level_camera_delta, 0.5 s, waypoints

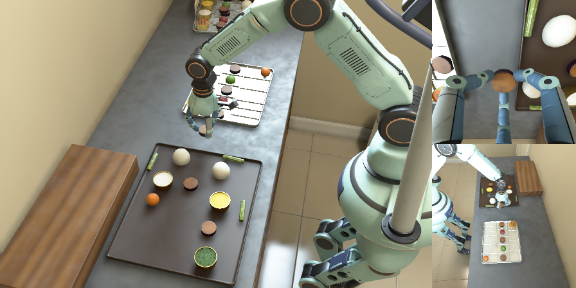R -43 990 995, 1 100 -1, -69 0 -72, 36, tips 0 -27 146, 22 13 146, -22 13 146. Base. Camera 1067, -1 73 68, 100 1 0

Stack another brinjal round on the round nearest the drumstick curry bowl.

R529507615500501500485t500504499i494497498m506497498 B500500500
